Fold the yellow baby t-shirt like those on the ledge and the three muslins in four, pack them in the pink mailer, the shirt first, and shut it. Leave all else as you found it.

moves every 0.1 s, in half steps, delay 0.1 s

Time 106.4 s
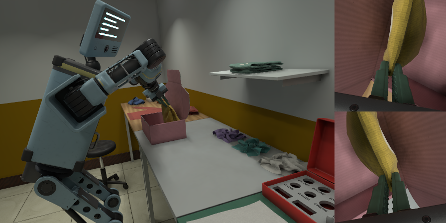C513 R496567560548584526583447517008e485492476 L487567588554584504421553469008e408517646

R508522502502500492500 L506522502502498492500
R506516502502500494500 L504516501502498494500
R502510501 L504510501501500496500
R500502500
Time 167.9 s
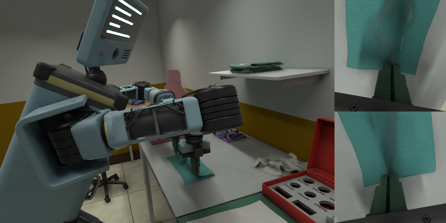C513 R518609435500600500596500529002e526528362 L503609487500600500404500471002e461538550

hold
hold
R500502500 L502504501
R501506498 L502506501
R502510499 L500508500
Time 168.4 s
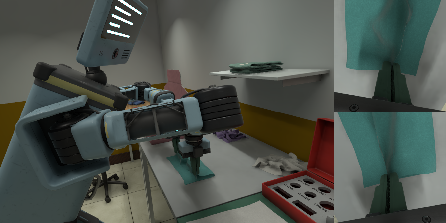C513 R518609434500600500596500529002e526528362 L503610487499600500404500471002e461538550

R502512499 L501510502
R504512501 L505512504
R508512502 L508514502
R512512503 L510514503
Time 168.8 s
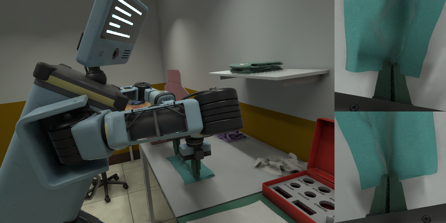C513 R519612434500600500596500529002e526529362 L503612487500600500404500471002e461539550

R512514503 L512512503
R509512505 L510510503e502498499
R506508502e500496508 L506508502
R502506501e500498508 L504506501
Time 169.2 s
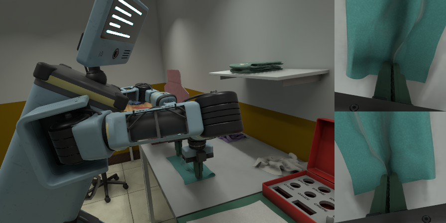C513 R521615435499600500596500529002e526531363 L505614488500600500404500471002e462540549

R502504501
L500502500
hold
hold
